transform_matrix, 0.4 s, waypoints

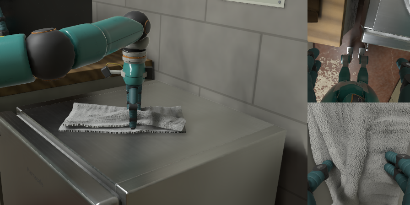R 644 -355 870, 1 1 -100, 72 70 1, 88, tips 0 -53 145, 12 52 146, -12 52 146. L 438 -27 1057, 0 0 -100, 0 -100 0, 126, tips 0 75 145, 12 -74 147, -12 -74 147. Camera -43 -1039 1256, 70 63 -34, 68 -74 3
right matrix: -0.699 0.715 0.009 0.644 0.715 0.699 0.009 -0.355 0.000 0.013 -1.000 0.870; gripper: 0.088; thumb: 0.000 -0.053 0.145; index: 0.012 0.052 0.146; middle: -0.012 0.052 0.146
left matrix: 1.000 0.000 -0.001 0.438 0.000 -1.000 0.000 -0.027 -0.001 0.000 -1.000 1.057; gripper: 0.126; thumb: 0.000 0.075 0.145; index: 0.012 -0.074 0.147; middle: -0.012 -0.074 0.147

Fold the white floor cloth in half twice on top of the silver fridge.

right matrix: -0.699 0.715 0.004 0.639 0.715 0.699 0.003 -0.359 -0.001 0.005 -1.000 0.869; gripper: 0.102; thumb: 0.000 -0.057 0.145; index: 0.012 0.062 0.145; middle: -0.012 0.063 0.145
